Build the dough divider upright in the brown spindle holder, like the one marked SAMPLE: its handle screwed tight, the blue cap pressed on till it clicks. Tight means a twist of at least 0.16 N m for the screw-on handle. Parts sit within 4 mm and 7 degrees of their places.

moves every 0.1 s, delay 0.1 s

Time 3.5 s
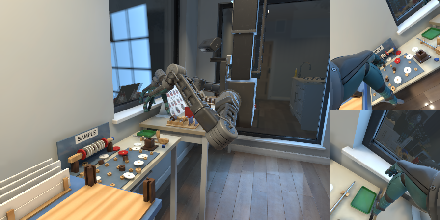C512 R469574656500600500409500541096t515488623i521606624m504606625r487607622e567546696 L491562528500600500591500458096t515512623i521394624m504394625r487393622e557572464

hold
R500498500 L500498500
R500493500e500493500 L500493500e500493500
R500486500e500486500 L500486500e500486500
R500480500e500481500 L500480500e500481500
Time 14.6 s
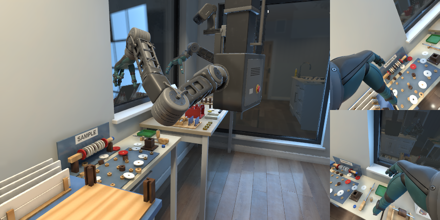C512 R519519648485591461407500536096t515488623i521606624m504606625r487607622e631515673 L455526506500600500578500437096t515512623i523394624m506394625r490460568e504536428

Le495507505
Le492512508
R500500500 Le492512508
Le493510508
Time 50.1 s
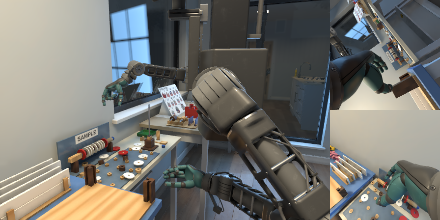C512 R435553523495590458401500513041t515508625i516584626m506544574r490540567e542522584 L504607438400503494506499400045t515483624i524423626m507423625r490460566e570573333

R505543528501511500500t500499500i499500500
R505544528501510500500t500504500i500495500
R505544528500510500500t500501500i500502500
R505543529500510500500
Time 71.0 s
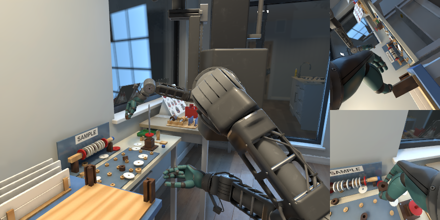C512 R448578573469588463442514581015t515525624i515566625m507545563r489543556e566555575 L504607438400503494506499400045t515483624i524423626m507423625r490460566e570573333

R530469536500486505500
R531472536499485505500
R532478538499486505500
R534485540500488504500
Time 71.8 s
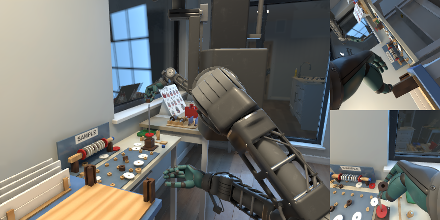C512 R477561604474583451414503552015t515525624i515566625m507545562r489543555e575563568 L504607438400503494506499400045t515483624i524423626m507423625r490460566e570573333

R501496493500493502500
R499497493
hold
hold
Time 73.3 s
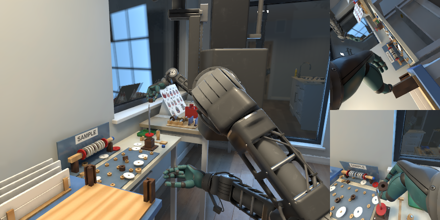C512 R479561601476582448409500542015t515525624i515566625m507545562r489543555e574563568 L504607438400503494506499400045t515483624i524423626m507423625r490460566e570573333

R495504488499500500500
R497506494
R499509498
R500513500
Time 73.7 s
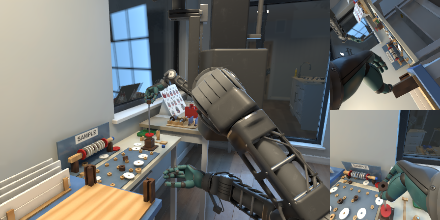C512 R477563597476581447409500542015t515525624i515566625m507545562r489543555e575565567 L504607438400503494506499400045t515483624i524423626m507423625r490460566e570573333

R500517500
R500525500
R500533500
R500539500
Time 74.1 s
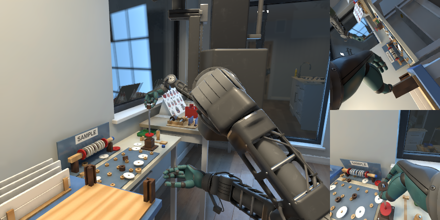C512 R477572597476581447409501542015t515525624i515566625m507545562r489543555e576567564 L504607438400503494506499400045t515483624i524423626m507423625r490460566e570573333

R500541500
R501541500
R500541500
R500542501
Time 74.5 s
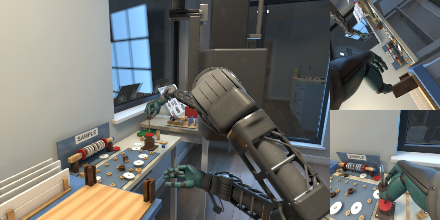C512 R477589597476581447409501542015t515525624i515566625m507545562r489543555e577573559 L504607438400503494506499400045t515483624i524423626m507423625r490460566e570573333

R500541501
R500538500
R500534500e500505494
R500524500
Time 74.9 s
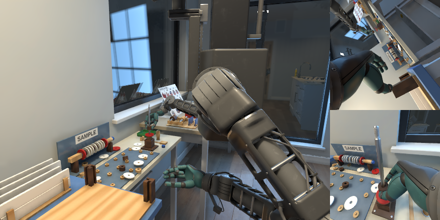C512 R477607597476581447409501542015t515525624i515566625m507545562r489543555e577577554 L504607438400503494506499400045t515483624i524423626m507423625r490460566e570573333

R501514501
R500506500
hold
hold
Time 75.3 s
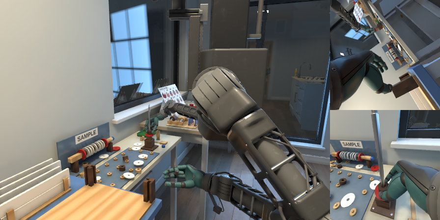C512 R477612597476581447409500542015t515525624i515566625m507545562r489543555e577578553 L504607438400503494506499400045t515483624i524423626m507423625r490460566e570573333

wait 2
Rt501512497i502488497
Rt500504499i500496499
Rt500499500i500501500
R500498501t500497500i500503500
R503492506t500495500i500505500
R507484512t500485500i500516500m500499505r500498505
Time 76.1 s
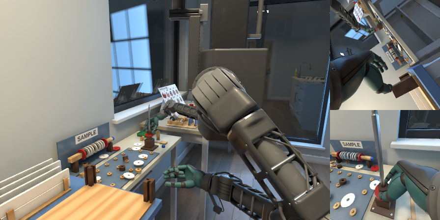C512 R477611597476581447409500542019t515523624i515569626m507545562r489543555e577578553 L504607438400503494506499400045t515483624i524423626m507423625r490460566e570573333

R516477515501499500500t500489500i500513500m500498507r501499505
R525472512501498500500t500494500m500499508r501500506
R531471494502497499500m500500506r500499506
R530473474502496499500m500500505r500499505
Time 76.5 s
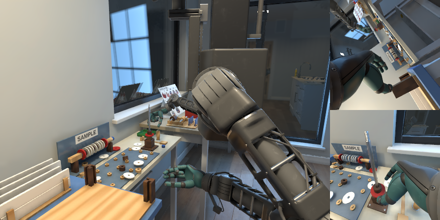C512 R485601602477582448409500540036t515512624i515582626m507544570r490542561e579575555 L504607438400503494506499400045t515483624i524423626m507423625r490460566e570573333

R524481460502495499500
R515489453503495499500
R502500450503495499500
R491511450503494499500
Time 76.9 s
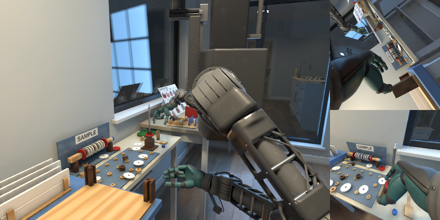C512 R494594584481585451406499534036t515512624i515582626m507543574r490541565e591576547 L504607438400502494506499400045t515483624i524423626m507423625r490460566e570573333

R482518453503494499500
R478522456503495499500
R476524458502495500500
R475525460502495500500
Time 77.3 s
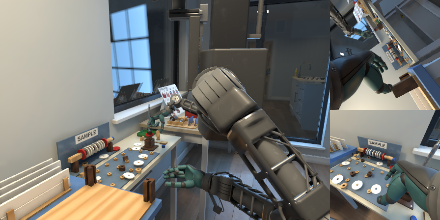C512 R486602565487588453404500527036t515512624i515582626m507543574r490541565e593579540 L504607438400503494506499400045t515483624i524423626m507423625r490460566e570573333

R474526460503496499500
R474526460503496499500
R475525461503496500500
R477524463503497500500
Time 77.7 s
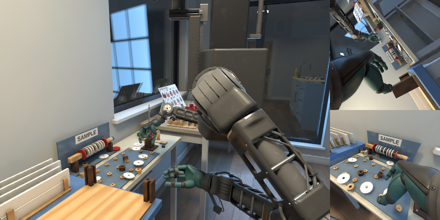C512 R474613548491589456402500520036t515512624i515582626m507544574r490541565e588582539 L504607438400503494506499400045t515483624i524423626m507423625r490460566e570573333

R481520469502497500500
R486514478501498500500
R493507490
R498502497
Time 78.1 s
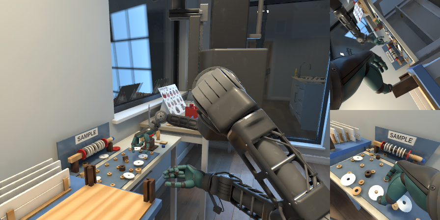C512 R466621536493591458401500516036t515512624i515582626m507544574r490541565e582587537 L504607438400503494506499400045t515483624i524423626m507423625r490460566e570573333

hold
hold
R499509494
R498518489
